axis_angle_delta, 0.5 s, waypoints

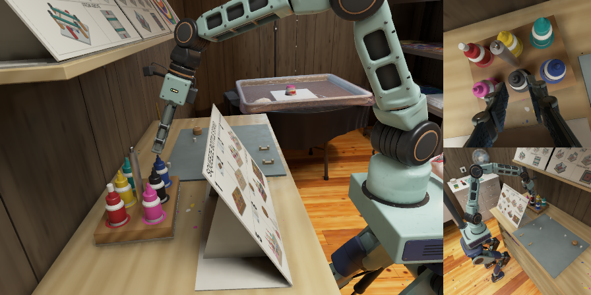R 623 -63 1053, 40 9 -91, 4 -100 -8, 30. Base. Camera 432 651 1342, 4 -92 -40, -100 -1 -7

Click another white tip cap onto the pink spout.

position: -7.2 -15.8 -2.4; rotation: 0.56 0.76 0.32 7.7
base: 0.0 0.0 0.0
